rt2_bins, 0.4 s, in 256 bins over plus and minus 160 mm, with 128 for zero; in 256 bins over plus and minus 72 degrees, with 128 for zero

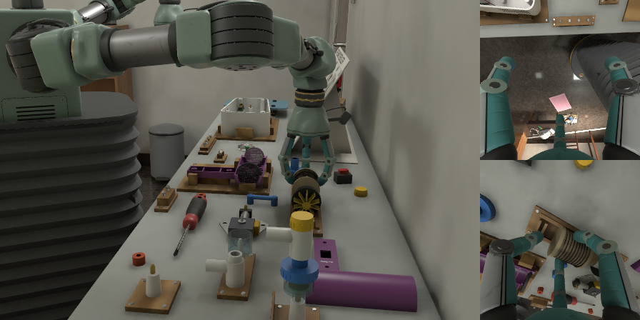R 533 -288 54, 0 0 -100, -47 -88 0, 54, tips 0 -38 147, 30 16 150, -29 15 149. L 381 243 244, 0 0 -100, 0 -100 0, 142, tips 0 82 147, 71 -41 147, -71 -41 147. Base. Camera 48 -1136 396, 35 88 -31, 93 -37 1

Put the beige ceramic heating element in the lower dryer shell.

0 128 128 154 128 128 128 185 128 128 128 128 128 128 128 128 128 128 128 128 128 128 128 0 128 128 128 128 128 128 128 128 128 128 128 128
